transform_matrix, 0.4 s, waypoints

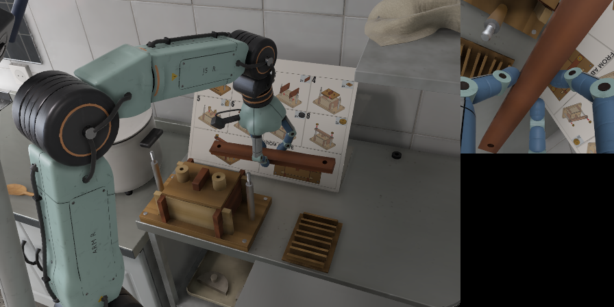R 423 -23 176, 18 0 -98, 94 30 17, 35, tips 0 -30 147, 20 12 145, -20 12 145. Base. Camera -167 -479 774, 56 54 -63, 64 -76 -9
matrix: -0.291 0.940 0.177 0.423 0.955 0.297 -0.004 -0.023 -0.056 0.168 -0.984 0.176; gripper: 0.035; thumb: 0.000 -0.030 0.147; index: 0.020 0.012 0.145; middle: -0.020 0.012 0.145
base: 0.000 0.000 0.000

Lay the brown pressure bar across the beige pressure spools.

matrix: -0.298 0.950 0.096 0.366 0.954 0.295 0.045 0.053 0.014 0.105 -0.994 0.198; gripper: 0.018; thumb: 0.000 -0.019 0.143; index: 0.014 0.008 0.143; middle: -0.014 0.008 0.143
